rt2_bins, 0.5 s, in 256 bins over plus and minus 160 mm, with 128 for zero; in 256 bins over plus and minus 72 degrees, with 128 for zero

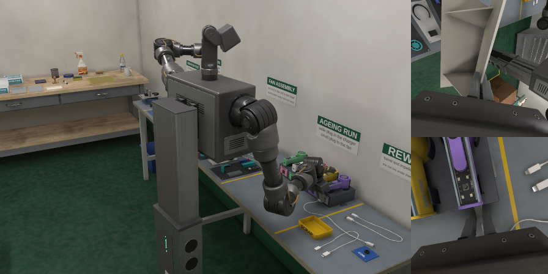R 546 -212 838, 34 -5 -94, -15 -99 0, 15. L 334 416 1198, -31 -39 -86, -54 -67 50, 3. Base. Camera -773 -1149 1782, 53 76 -38, 82 -57 -1

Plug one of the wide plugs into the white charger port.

0 128 128 128 128 128 128 255 128 128 128 128 128 128 254 128 128 128
